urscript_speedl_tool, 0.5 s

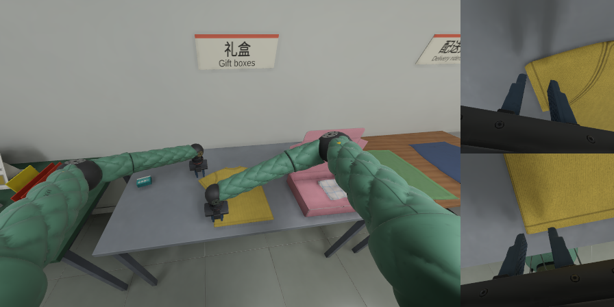R -64 760 407, 0 100 0, 99 0 14, 32. L -199 761 711, 1 100 0, 99 -1 14, 32. Base. Camera 818, 0 63 78, 100 0 0

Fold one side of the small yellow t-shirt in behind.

speedl(in_tool([-0.002, -0.002, 0.042, 0.00, 0.00, 0.00]), a=5) # right
rq_move(181) # right
speedl(in_tool([0.002, 0.002, 0.041, 0.00, 0.00, 0.00]), a=5) # left
rq_move(181) # left
set_base([0.000, 0.000, 0.000])
